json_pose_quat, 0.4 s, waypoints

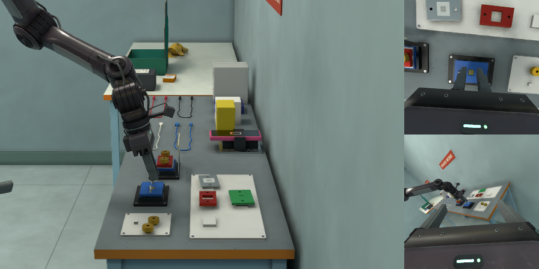R 306 -183 249, 51 86 -7, 76 -49 -44, 110. L 429 338 59, 28 8 -96, 27 -96 0, 22. Base. Camera 963 -1161 651, -25 92 -29, 96 26 0
{"right": {"position": [0.306, -0.183, 0.249], "rotation": [0.461, -0.701, -0.209, -0.502], "gripper": 0.110}, "left": {"position": [0.429, 0.338, 0.059], "rotation": [0.020, -0.980, -0.136, -0.143], "gripper": 0.022}, "base": [0.000, 0.000, 0.000]}

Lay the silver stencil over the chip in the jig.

{"left": {"position": [0.459, 0.367, 0.058], "rotation": [0.020, -0.979, -0.146, -0.139], "gripper": 0.062}}
